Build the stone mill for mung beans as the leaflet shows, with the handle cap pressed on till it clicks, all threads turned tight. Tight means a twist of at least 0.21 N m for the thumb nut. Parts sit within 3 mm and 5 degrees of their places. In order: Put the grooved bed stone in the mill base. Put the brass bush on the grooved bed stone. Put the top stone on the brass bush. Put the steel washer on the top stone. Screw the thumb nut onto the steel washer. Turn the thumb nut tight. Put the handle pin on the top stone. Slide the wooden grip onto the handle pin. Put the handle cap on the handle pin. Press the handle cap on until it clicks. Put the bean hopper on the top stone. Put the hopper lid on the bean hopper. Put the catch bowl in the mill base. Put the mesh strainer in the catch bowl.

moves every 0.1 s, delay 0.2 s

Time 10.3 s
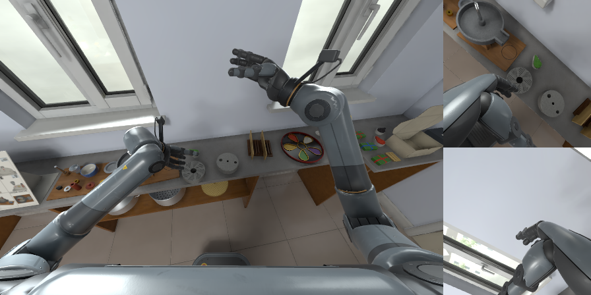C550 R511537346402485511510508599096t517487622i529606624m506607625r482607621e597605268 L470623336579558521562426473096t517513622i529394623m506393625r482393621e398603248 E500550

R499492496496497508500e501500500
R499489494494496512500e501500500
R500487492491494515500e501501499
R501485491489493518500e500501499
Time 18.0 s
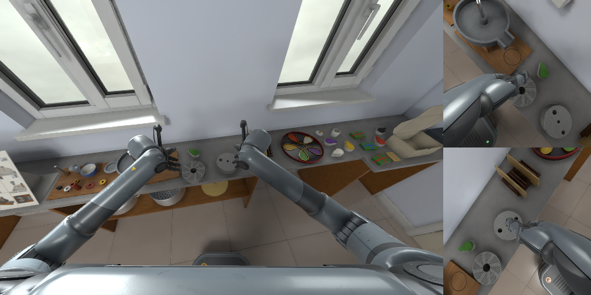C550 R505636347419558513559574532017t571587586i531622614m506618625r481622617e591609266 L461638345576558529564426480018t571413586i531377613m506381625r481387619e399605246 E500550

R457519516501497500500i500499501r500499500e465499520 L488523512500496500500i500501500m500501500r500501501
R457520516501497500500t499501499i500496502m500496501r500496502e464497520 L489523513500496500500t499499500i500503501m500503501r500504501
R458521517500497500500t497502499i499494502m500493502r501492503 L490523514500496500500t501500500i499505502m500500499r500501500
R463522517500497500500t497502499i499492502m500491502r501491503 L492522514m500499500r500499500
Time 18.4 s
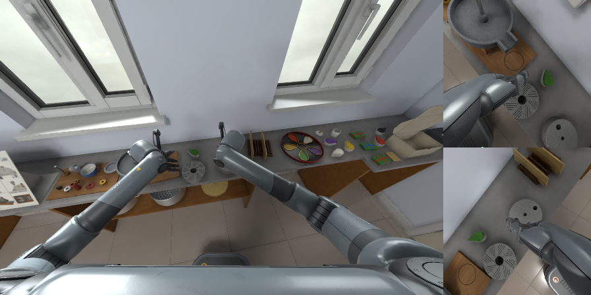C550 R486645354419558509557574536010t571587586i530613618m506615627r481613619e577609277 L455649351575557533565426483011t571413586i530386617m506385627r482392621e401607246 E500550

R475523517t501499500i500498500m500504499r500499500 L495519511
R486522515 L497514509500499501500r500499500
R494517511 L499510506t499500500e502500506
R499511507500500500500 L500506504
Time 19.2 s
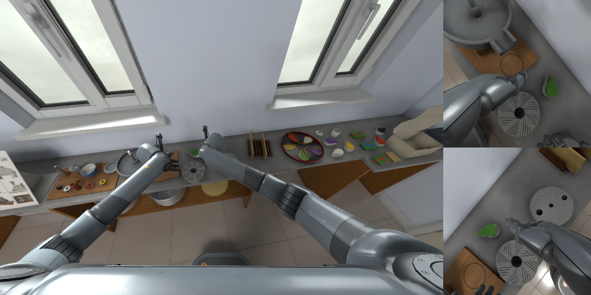C550 R470659364419558506556574538008t571587586i529608619m506615627r482608621e557605285 L452660358573558536566426485009t571413586i529391620m506384627r482392621e405608251 E500550

R501504500 L500503501
R502509500500500501500 L500508502501500499500
R504514500500500502500 L500512503
R504517501500500502500 L500516503500500499500
R503519501500500502500 L500518503
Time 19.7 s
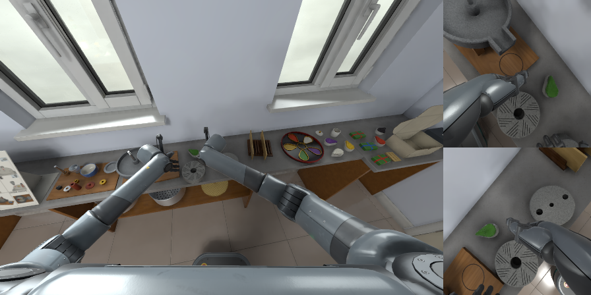C550 R471662364418557506555574538008t571587586i529608619m506615627r482608621e557606285 L452662359574557536565426485009t571413586i529391620m506384627r482392621e405609251 E500550

R502522500 L500520502
R500522499e494499500 L500520501
R498521499 L501519500
R495514499 L503515500
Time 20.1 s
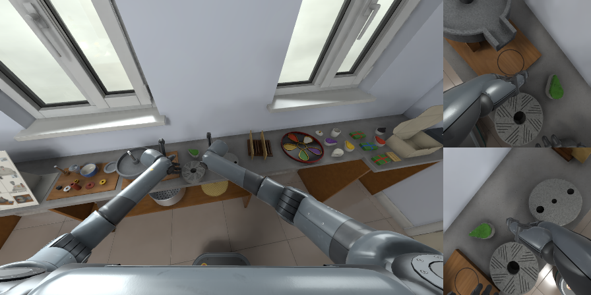C550 R472671364417556506553576538008t571587586i529608619m506615627r482608621e556607283 L452671360574557536564425485009t571413586i529391620m506384627r482392621e408610252 E500550

R492507498 L505510501
R492502499 L506504501
R492501499 L508501501
R491500498m500499500 L510500502m500501500
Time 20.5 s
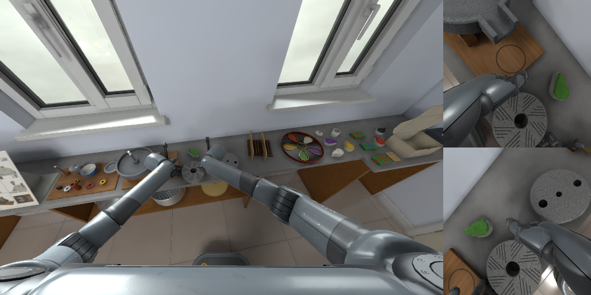C550 R470676364417556506554576538008t571587586i529608619m506615627r482609621e552606283 L453677360574557536565425485009t571413586i529391620m506384627r482391621e411612253 E500550

R488500498 L512500502m500503501r500504501
R486501498m500497501r500496502 L514501503
R485501497m500495502r501494503 L515502503m500507502r501508503
R484501497m500493503r501492503 L516502503m500509503r501511504
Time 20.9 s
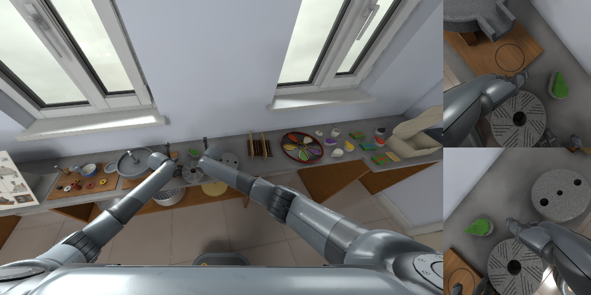C550 R468676364419558506556574538010t571587586i529608619m506619625r481613619e549606284 L455676361572559536567427485011t571413586i529391620m506380625r481385618e412612254 E500550

R483501497m500491503r501489504 L516502503m500511504r501513505
Rm500489504r501487505 L516502503m500513505r501515506
Rm500488504r501485505 Lm500514505r502517506
Rm500486505r502483506 Lm500516506r502519506
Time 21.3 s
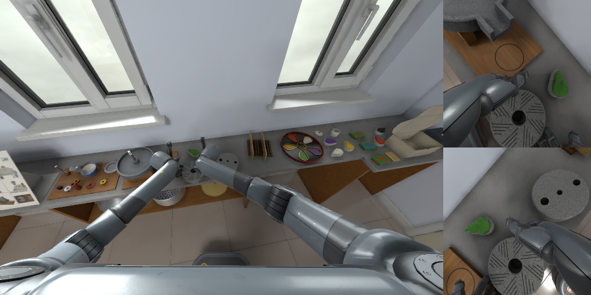C550 R467676364421560507558572538011t571587586i529608619m506622624r481616618e547605285 L456677361571561536569429486012t571413586i529391620m506378623r481383617e413613256 E500550

Rm500485505r502482506 Lm500517506r502520507
R485499497m500484505r502481506 L515500503m500519506r502522507
R486494497m500484505r502480506 L517495503m500519506r502522507e500500501
R487488497m500483506r502479506 L519489503m500520506r502523507
R489477497m500482506r502478506 L521478503m500521506r502525507
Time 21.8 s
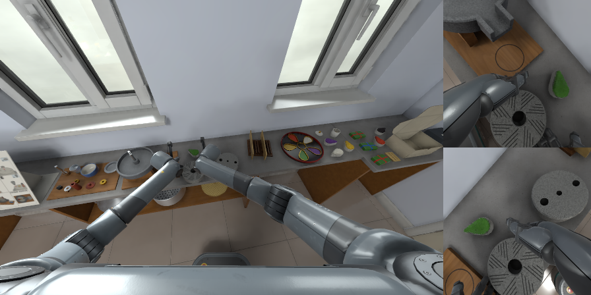C550 R467677364421561507559572538010t571587586i529608619m506620624r481615618e547605285 L455677361570562536570430486011t571413586i529391620m506379624r481385618e413613256 E500550

R492467494m500480506r502476507 L523468502m500522506r502526506
R495460490500500507500m500479506r502474507e521503498 L527462497m500523506r503527506
R498458486m500478506r503473507e524504496 L531459494502502493500m500523505r503528506
R502459482500501507500m500477506r503471507e526507491 L536460490502504493500m500523505r503528506
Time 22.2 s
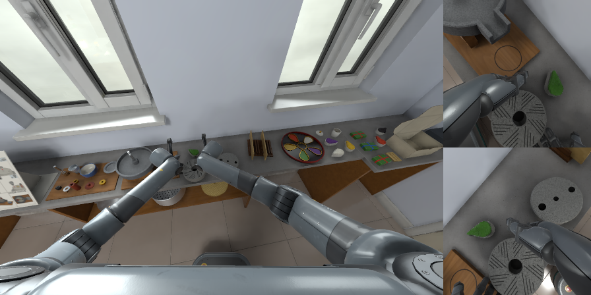C550 R470670363421561507558572537011t571587586i529608619m506621625r481615618e553606283 L458670360570562535569429487011t571413586i529391620m506380625r481386619e412612254 E500550

R506462478500502508500m500476506r503470506 L540463486502505493500m500524505r503528505
R509464474499502508500m500475506r503469506 L544466481502505493500r503528505
R510467471499502508500m500475506r503468506 L545469478502505492500r503529505
R510468470500502508500m500474506r503468506 L546470477502505492500m500523505e505504497
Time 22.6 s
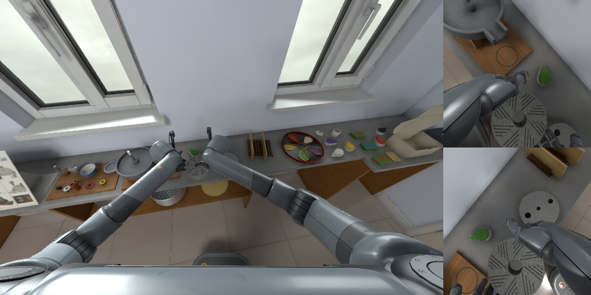C550 R478655358421561510560572535010t571587586i529608619m506620625r481614619e566608280 L466655356571562533569429484010t571413586i529391620m506383626r482388620e410611254 E500550

R509469470500502508500r503467506 L546470477502505492500m500524505r503529505e506504499
R509469471500503508500m500473505r503466506 L546471477501505492500r503530505e509505500
R509470470500503508500m500473505r503465505 L546471477501505491500e511506500
R509471471500502509500m500473505r503464505 L546472477501506491500m500525505r503531505
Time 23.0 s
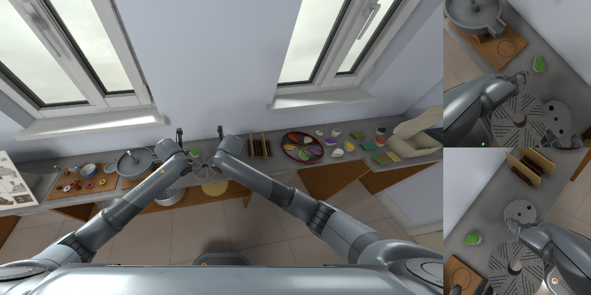C550 R490644348422561515562571532009t571587586i529608619m506618626r481613619e578611273 L477644346572563529569430480009t571413586i529391620m506383626r482389620e410611253 E500550

R507472473500502509500m500473505 L544474477501506491500r503532505
R503475477m500473505r503464505e513502484 L541477480
R498479481500500509500 L536481484501504491500m500526505r503533505
R493484486500501509500m500472505r503463505 L532485488
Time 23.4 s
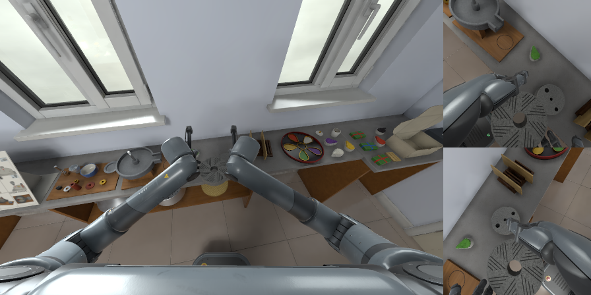C550 R502633338424562520565571529009t571587586i529608619m506617626r482611619e588612264 L489634337574563525568430477009t571413586i529392620m506383626r482389620e413612255 E500550

R489489490 L527489491501503490500r503534505
R485492493 L523492493m500527506
Rm500471505 Lr503535505
R481495496
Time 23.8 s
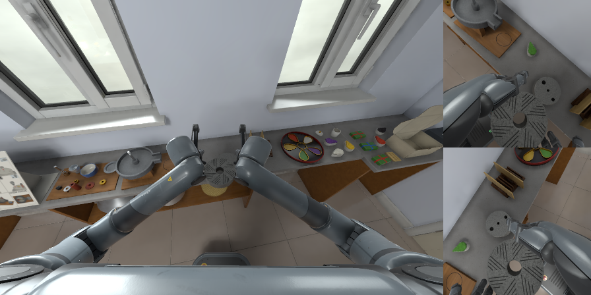C550 R508628333425562522566570527008t571587586i529608619m506617626r482611620e592611261 L495628332574563523567430475009t571413586i529392620m506383626r482389620e415613257 E500550

Lm500528505r503536504
R481496497
Rm500470505 Lr503537504 B500500505
Lm500528505 B500500513
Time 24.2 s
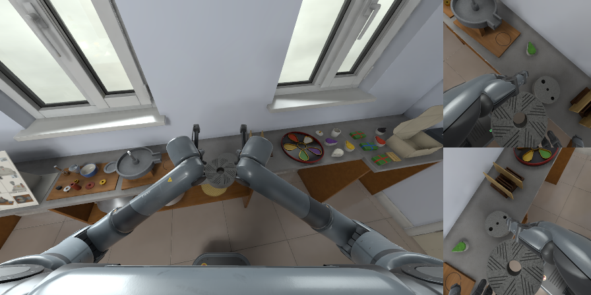C550 R508628332425563521566570527008t571587586i529608619m506616626r482611620e592611261 L495628332574563523567430474009t571413586i529392620m506383626r482389620e416613257 E500550

Lm500528505 B500500523
L517497497 B500500532
Rm500469505 B500500541
R479495497 Lm500528505 B500500549
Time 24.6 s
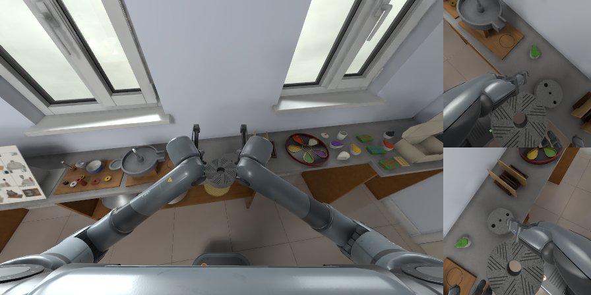C550 R508628332425563521566570527008t571587586i529608619m506616626r482611620e593611260 L495628332574563523567431474009t571413586i529392620m506384626r482390620e416613258 E500550

L518496497 B500500555
Rm500469505 B500500562
B500500567
R479495496 L518496496500501490500m500529505r503535504 B500500572
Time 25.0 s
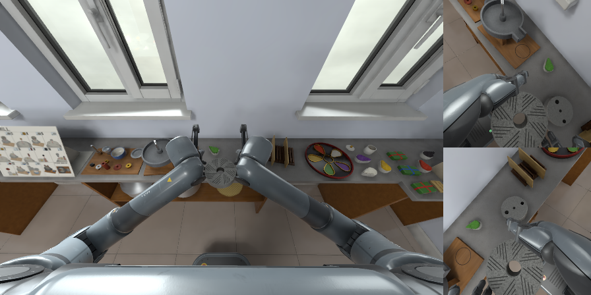C550 R508628332425563521566570526008t571587586i529608619m506616626r482610620e593611259 L495628332574563523567431474009t571413586i529392620m506384626r482390620e416613259 E500550

R479495496501498510500 B500500576
Rm500469505 B500500578
B500500579
Rr503464504 B500500580
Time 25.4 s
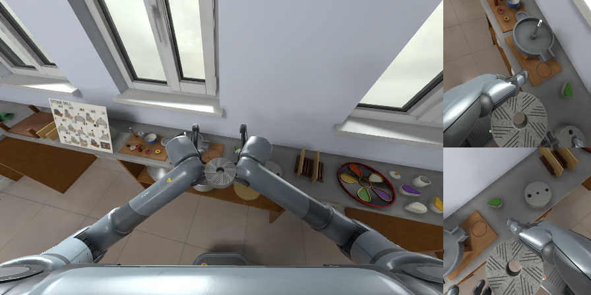C550 R508628332425563521566570526008t571587586i529608619m506616626r482610620e593611258 L494628332574563523567431474009t571413586i529392620m506385626r482390620e417613259 E500550

Lm500529504 B500500581
Rm500468505 B500500579
B500500576
B500500571
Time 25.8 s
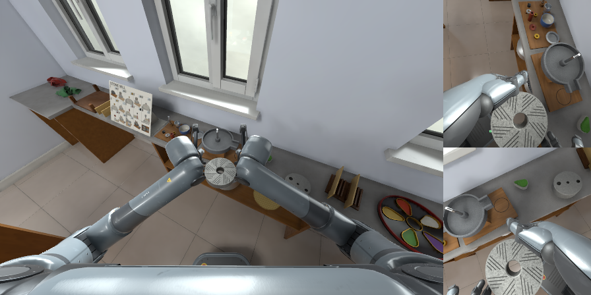C550 R508628332425563521566570526008t571587586i529608619m506616626r482610620e593611258 L494628332574563523567431474009t571413586i529392620m506385626r482390620e416613259 E500550

Lr503534505 B500500567
B500500561
B500500555
B500500547
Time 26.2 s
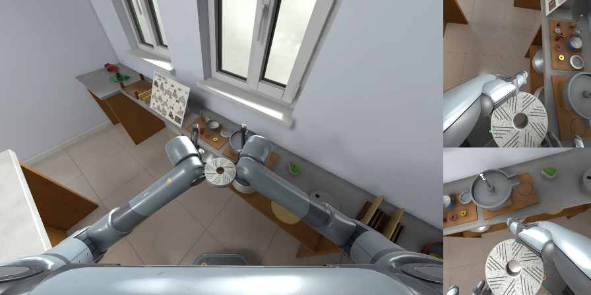C550 R508628332425563521566570526008t571587586i529608619m506615626r482610620e593611259 L494628332574563523567431474008t571413586i529392620m506385626r482391620e416613259 E500550

L521497497 B500500540
R481495496 B500500531
B500500522
B500500513
